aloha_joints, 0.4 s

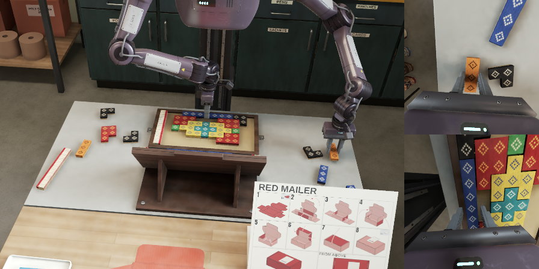R joints 20 24 -102 103 -47 -70 56, 78 -17 31, 0 0 -100, 100 0 0, 41. L joints -30 47 9 83 -56 -32 60, 245 482 15, 0 -1 -100, 4 -100 1, 29. Torso joints 931. Base. Camera 1594 49 1204, -76 -4 -65, -8 100 2
[-0.531, 0.819, 0.156, 1.450, -0.979, -0.561, 1.044, 0.26, 0.348, 0.420, -1.773, 1.802, -0.812, -1.218, 0.976, 0.37, 0.931, 0.000, 0.000, 0.000]

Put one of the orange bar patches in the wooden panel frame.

[-0.663, 0.842, 0.199, 1.681, -1.021, -0.611, 1.084, 0.22, 0.277, 0.568, -1.650, 1.936, -0.820, -1.252, 1.087, 0.74, 0.931, 0.000, 0.000, 0.000]
